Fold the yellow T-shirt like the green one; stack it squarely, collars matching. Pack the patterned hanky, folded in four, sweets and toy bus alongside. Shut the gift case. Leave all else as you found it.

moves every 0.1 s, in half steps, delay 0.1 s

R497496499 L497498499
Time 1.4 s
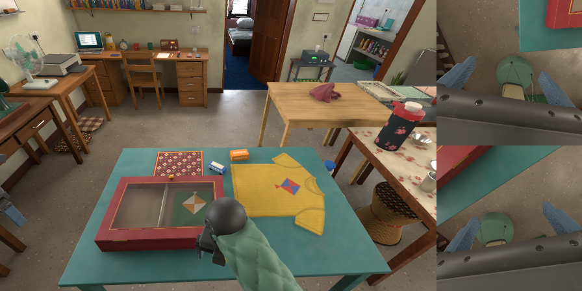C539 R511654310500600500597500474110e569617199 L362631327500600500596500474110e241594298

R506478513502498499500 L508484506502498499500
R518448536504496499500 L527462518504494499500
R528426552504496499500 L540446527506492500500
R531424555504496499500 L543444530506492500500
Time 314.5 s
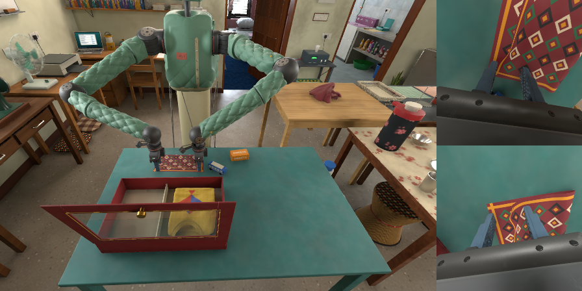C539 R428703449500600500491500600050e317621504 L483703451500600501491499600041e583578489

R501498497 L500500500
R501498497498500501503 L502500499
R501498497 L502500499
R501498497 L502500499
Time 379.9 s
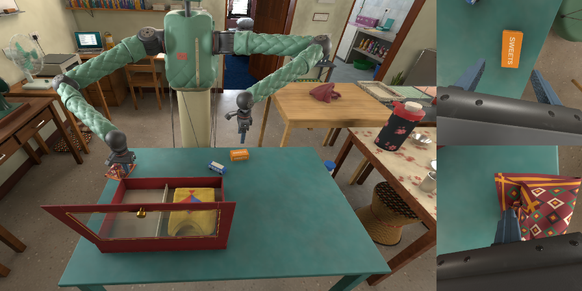C539 R390702437500600500400500505000e299618521 L539666471500600500495500600080e636565539

R502496487
R499496485
R499496485
R499498485
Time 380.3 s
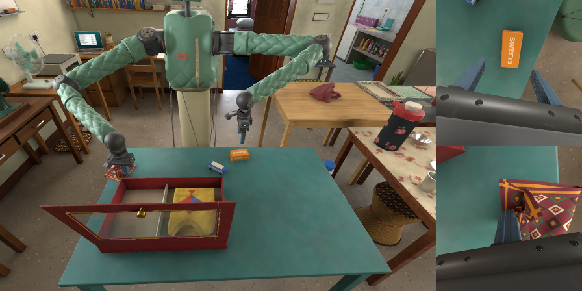C539 R390702434500600500400500505000e300618519 L539666471500600500495500600080e636565539

R501498485
R499496485
R499496485
R500494487
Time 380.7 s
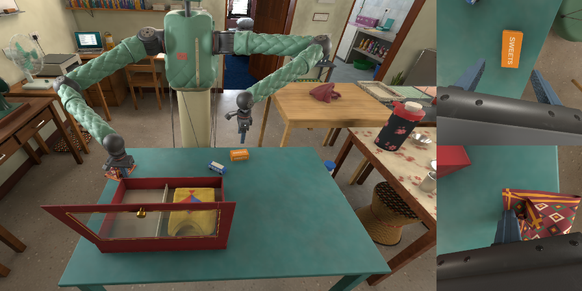C539 R390702430500600500400500505000e302619517 L539666471500600500495500600080e636565539

R501484491
R501470496
R500464500
R501466502
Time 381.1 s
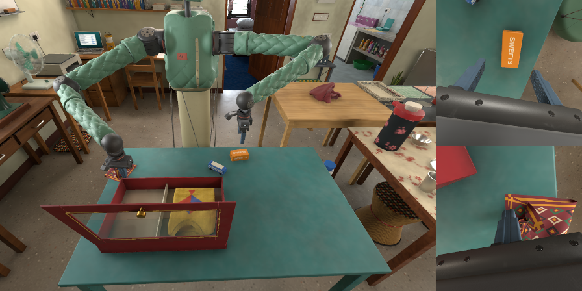C539 R390699428500600500400500505000e302618516 L539666471500600500495500600080e636565539

R501476502
hold
hold
hold
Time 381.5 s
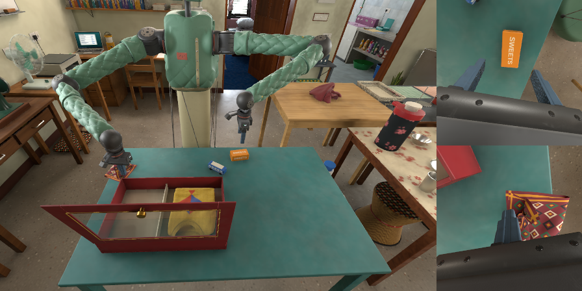C539 R390695428500600500400500505000e302616516 L539666471500600500495500600080e636565539

R499498509500500500510
R497500516500500500516
R494500521
R494500521498500501518
R496500520
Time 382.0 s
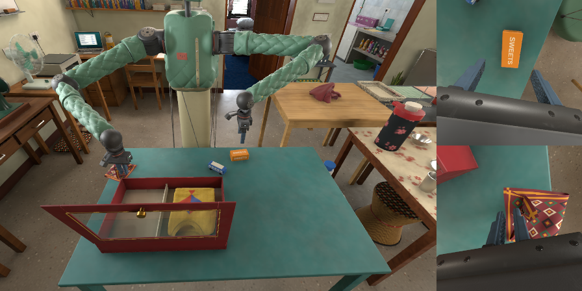C539 R390695430500600500400500505016e300616518 L539666471500600500495500600080e636565539

R498500520
R498500513
hold
hold
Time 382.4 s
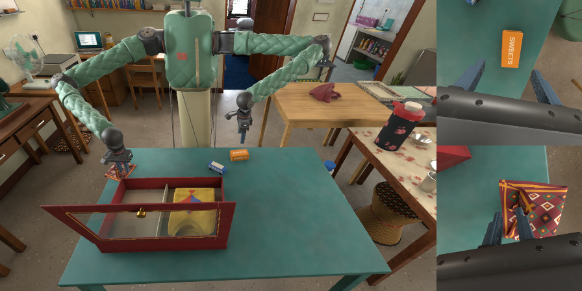C539 R389696434500600499400500505024e299616520 L539666471500600500495500600080e636565539

hold
R496482501500504500495
R494468502502506499490
R492460502502508499500
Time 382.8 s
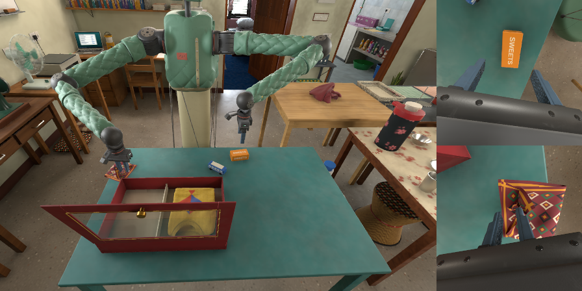C539 R388693434500600500400500507014e298615520 L539666471500600500495500600080e636565539

R490462501500508500496
R477474499499510498500
R460488499498512494500
R449498498499514492500
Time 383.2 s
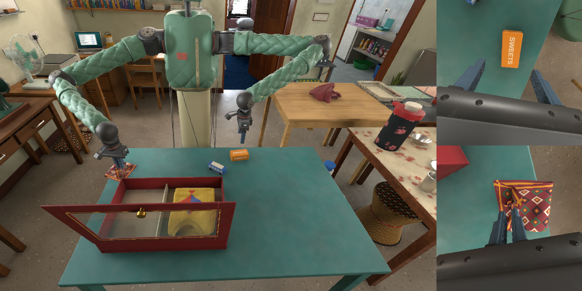C539 R384688433502600500401502514010e295612523 L539666471500600500495500600080e636565539

R448498496499516492490
R450498495498516492500
R455500498498514494500
R470516499499508496500
